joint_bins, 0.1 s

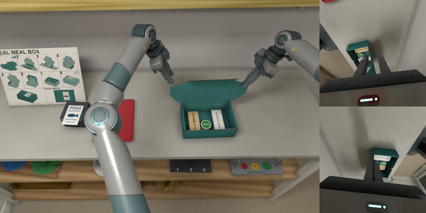R joints 114 21 -117 49 -41 84 -67, 772 -163 200, -2 37 -93, -100 0 2, 2. L joints 108 26 -89 53 -64 92 -61, 774 180 252, 7 -39 -92, 100 0 8, 34. Torso joints 610. Base. Camera 65 218 972, 61 1 -80, 0 -100 -1

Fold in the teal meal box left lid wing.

128 128 128 128 128 128 128 0 128 128 128 129 128 128 129 68 128 128 128 128
